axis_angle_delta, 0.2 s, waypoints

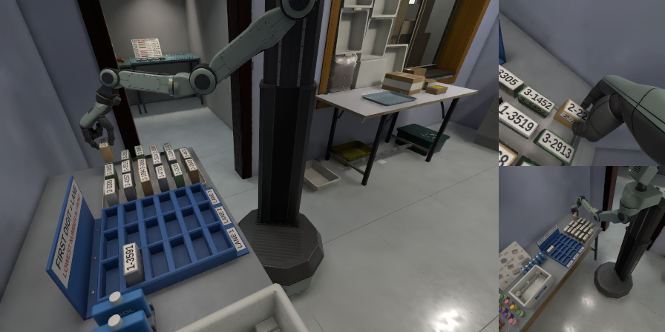R 262 -729 145, -6 8 -100, 59 -80 -10, 14, tips 20 33 148, 20 81 150, 9 52 81, -13 49 72. Base. Camera 1047 -25 587, -84 -12 -54, -13 99 -1

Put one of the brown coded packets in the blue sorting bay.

position: 1.1 1.7 3.2; rotation: 0.97 0.14 0.19 0.5; gripper: 0.0; thumb: 0.1 1.5 -0.4; index: 0.2 -1.5 -0.4; middle: 0.0 0.0 -0.4; ring: 0.0 0.1 -0.3
base: 0.0 0.0 0.0
